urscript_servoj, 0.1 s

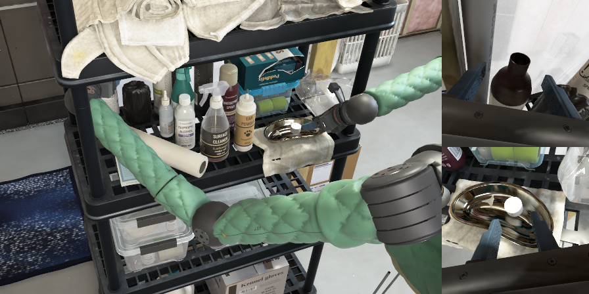R joints 70 44 -94 134 -160 79 -97, 644 -57 66, 71 17 -69, 24 -97 0, 43. L joints 44 17 15 69 62 -71 125, 1056 456 163, 76 -59 -28, -61 -79 0, 82. Torso joints 837. Camera -269 874 1085, 63 -41 -67, -52 -85 3
servoj([1.2195, 0.7687, -1.6428, 2.3352, -2.7916, 1.3715, -1.6905]) # right
rq_move(155) # right
servoj([0.7603, 0.2888, 0.2594, 1.2117, 1.0884, -1.2341, 2.1739]) # left
rq_move(65) # left
set_torso([0.837])

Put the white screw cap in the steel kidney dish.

servoj([1.2314, 0.7831, -1.6345, 2.3855, -2.7741, 1.4080, -1.6845]) # right
servoj([0.7090, 0.2711, 0.2691, 1.3133, 0.9940, -1.1572, 2.2783]) # left
